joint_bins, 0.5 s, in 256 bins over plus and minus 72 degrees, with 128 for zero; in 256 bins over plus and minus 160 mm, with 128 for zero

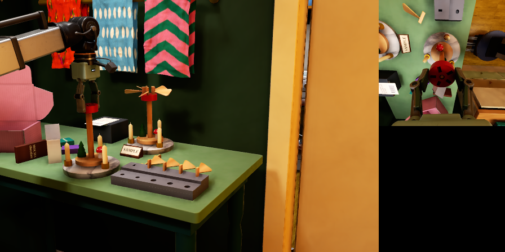R joints 5 103 120 120 -1 -103 80, 728 -62 202, 0 -1 -100, -100 -9 0, 56. Torso joints 624. Base. Camera -168 -880 426, 86 45 -24, 47 -88 0

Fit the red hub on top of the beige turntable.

128 127 128 128 128 129 128 124 128 128 128 128
